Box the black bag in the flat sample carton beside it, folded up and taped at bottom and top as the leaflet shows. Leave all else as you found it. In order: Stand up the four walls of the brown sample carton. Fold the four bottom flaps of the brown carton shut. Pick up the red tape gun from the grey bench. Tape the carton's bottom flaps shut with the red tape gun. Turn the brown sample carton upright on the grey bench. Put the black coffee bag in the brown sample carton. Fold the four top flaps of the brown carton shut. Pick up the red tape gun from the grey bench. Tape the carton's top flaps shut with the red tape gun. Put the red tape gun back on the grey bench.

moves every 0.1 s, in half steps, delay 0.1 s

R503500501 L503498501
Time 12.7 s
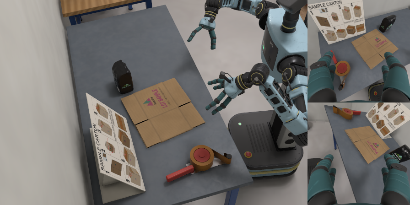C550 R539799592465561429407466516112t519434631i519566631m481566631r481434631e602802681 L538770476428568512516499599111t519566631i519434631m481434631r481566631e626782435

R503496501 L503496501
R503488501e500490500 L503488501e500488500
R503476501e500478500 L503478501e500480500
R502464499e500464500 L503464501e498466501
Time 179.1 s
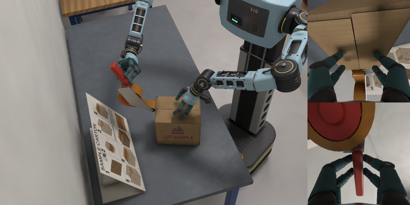C550 R448760500487500401590459488015t518483630i519514630m481515630r481484630e481728619 L505802490451587509482500402069t518543632i519457631m481459631r481541631e599726459

R605466486506500547500 Li500496501
R617476484505498545500
R624482484505498543500
R624486484504498541500 Lt501501499i500496500
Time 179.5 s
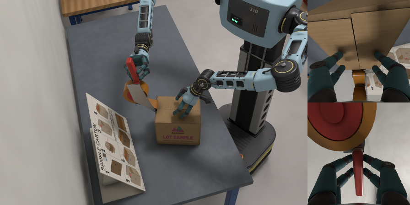C550 R462755498487500401598482487015t519483630i519514630m481515630r481484630e482730624 L505802490451587509481500402069t519543631i519457631m481459631r481541631e599726459

R618490486504498537500e494488483
R585494489503500527500 Li500497500
hold
hold
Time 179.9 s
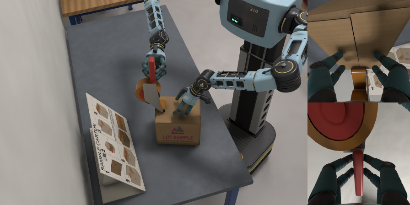C550 R481753495487500401599503487015t519484630i519515630m481515630r481484630e482729622 L505802490451587510481500402069t519543630i519457631m481459631r481541631e599726459

R508498499501498504500
Lt501501501i500498500
hold
Lt501500501
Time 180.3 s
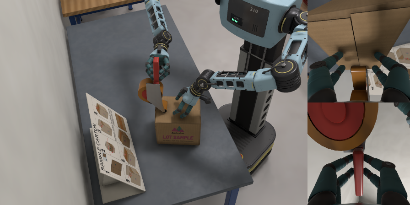C550 R482753495487500401599505487015t519484630i519515630m481515630r481484630e482729622 L505802490451587510481500402069t519543630i519457631m481459631r481541631e599726459

hold
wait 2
R502500499 Li500499501
hold
hold
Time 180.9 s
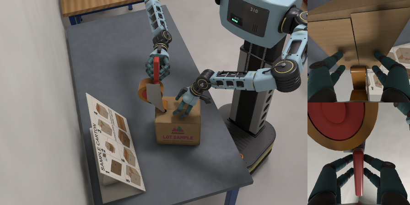C550 R482753495488500401599505488015t519484630i519515630m481515630r481484630e482729622 L505802490451587509481500402069t519543631i519457631m481459631r481541631e599726459

Lt500499500i500499500
hold
Li500499500
Li500500501
R502500499
R502502499
R502504499 Li500501500
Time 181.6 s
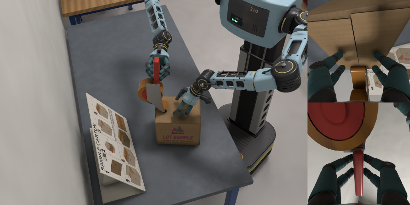C550 R482753495488500401599505488015t519484630i519515630m481515630r481484630e482729622 L505802490451587509481500402069t518543631i519457631m481459631r481541631e599726459

hold
Lt501499501i500501500
R504500499501500502500
hold
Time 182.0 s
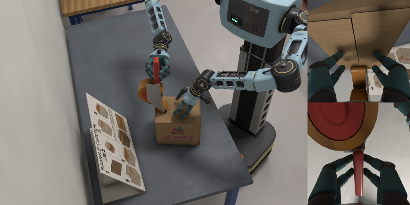C550 R482754495488500401599505488015t519484630i519515630m481515630r481484630e482729622 L505802490451587509481500402069t518543631i519457631m481459631r481541631e599726459

Lt501498500i500501500
hold
L504500499
L504480501t501498500i500502501
L504466501
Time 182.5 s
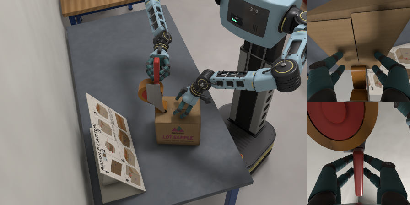C550 R482754495488500401599505488015t519484630i519515630m481515630r481484630e482729621 L505802490451587509481500402069t519543631i519457631m481459631r481541631e599726459

L503456501
L504464482501498502500t499512500i500488500m500488500r500512501
L507480447500496506500t499515500i500486500m500486500r500514501e523488488
L508494414501492510500r500512500e536498483
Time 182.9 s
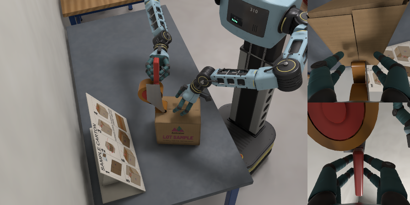C550 R482754495488500401599505488015t519484630i519515630m481515630r481484630e482729622 L506797489451587509482500402070t519544631i519457632m481456631r481544631e601724459

L511500392502490512500i500494499
L512504383502490512500
L511504381502490512500
L509512399500490511500
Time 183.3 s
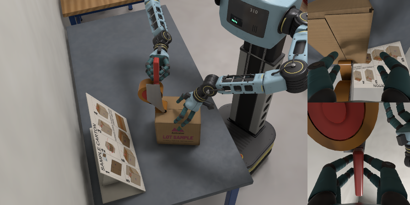C550 R482754495488500401599505488015t519484630i519515630m481515630r481484630e482730622 L506796475446584508486500401094t519556631i519445631m481445631r481555631e607724456

R503500501 L508526433501494508500
L505538466
L505550490
L501544497
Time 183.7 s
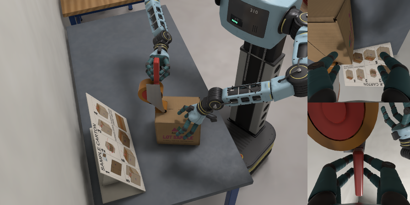C550 R482754495488500401599505488015t519484630i519515630m481515630r481484630e482730622 L507799462442581507489500401095t519556631i519445631m481445631r481555631e611728455

L503532501
hold
Li500501501
hold
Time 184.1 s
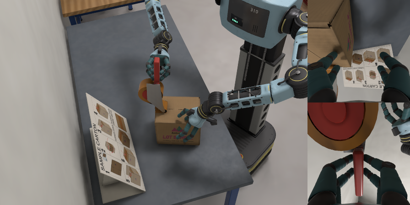C550 R483754495488500401599505488015t519484630i519515630m481515630r481484630e482730622 L507802462441580508490503401095t519556631i519444630m481445631r481555631e611731455

Li500500502
L503522503491500499500
hold
hold
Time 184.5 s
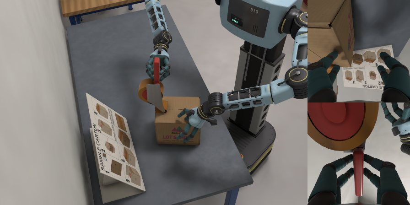C550 R483754495488500401599505488015t519484630i519515630m481515630r481484630e482730622 L507802462441580509490504401094t519556631i519445631m481445631r481555631e611731455

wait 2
R532496495501496515500
R566492489503492527500
R601494485504492535500
R618498486503494539500e489488451 Li500499501
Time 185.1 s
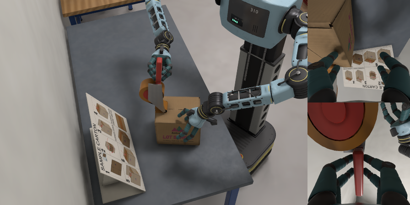C550 R486754494489500401599510489015t519484630i519515630m481516630r481484630e481729621 L507802462441580509490504401094t519556631i519445631m481445631r481555631e611731455

R633504487502498542500e488492430
R642512488503498545500e490500412 Li500499501
R649518490503500545500e492506395
R651520489505500543500 Li500498501
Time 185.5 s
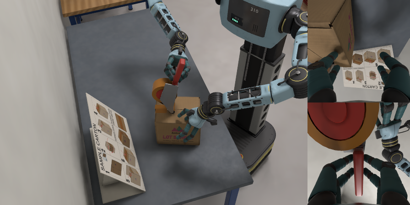C550 R508754492491500400594534492015t519484630i519515630m481516630r481484630e479729608 L507802462441580509490504401094t519556631i519445631m481445631r481555631e611730455

R652522491504500537500
R649522490502500531500
R645524491503498527500 Li500498501
R639524491502498525500e547544369
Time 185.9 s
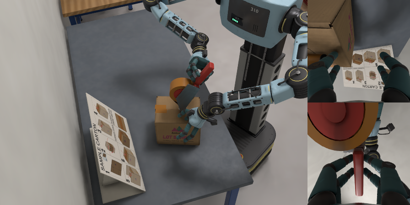C550 R529757490491500400586551492015t519484630i519515630m481516630r481484630e480732593 L507802462441580509490504401095t519556631i519445631m481445631r481555631e611730455

R631524492502498523500e556546378
R621526493502500523500e564544386
R608526493502500525500
R596526496503500527500
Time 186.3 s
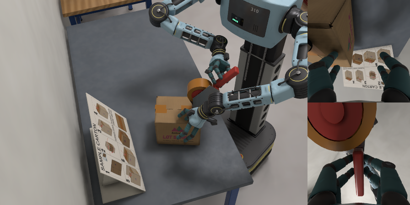C550 R550761488491500400578562493015t518484630i519515630m481516630r481485630e488739573 L507802462441580509490504401095t519556631i519445632m481445631r481555631e611731455

R583528496503498527500
R571530498502498525500 Li500498500
R554534498502498523500t500521489i500462476m500464479
R540538500500500519500
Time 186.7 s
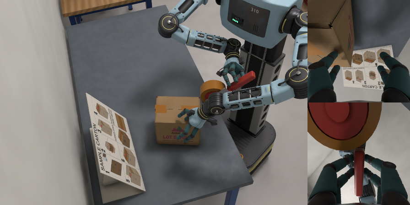C550 R564766487492500400568573494015t519485630i519517630m481516630r481485630e498745561 L507802462441580509490505401095t519556631i519444632m481445631r481555631e611731455

R522536501500500519500
R508532504501500521500
R499522503503500527500e508488487
R495516504504500535500 L501522504
